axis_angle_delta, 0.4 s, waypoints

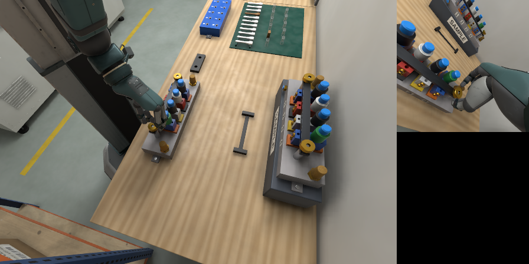R 381 -10 97, 6 -23 -97, 96 26 0, 22, tips 15 21 124, 15 73 125, 7 44 74. Base. Camera 679 -115 524, -37 34 -86, 73 68 -5

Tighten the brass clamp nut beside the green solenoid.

position: 0.1 -0.1 -0.6; rotation: 0.05 0.07 -1.00 0.3; thumb: 0.0 0.0 0.0; middle: 0.0 0.0 0.0
base: 0.0 0.0 0.0
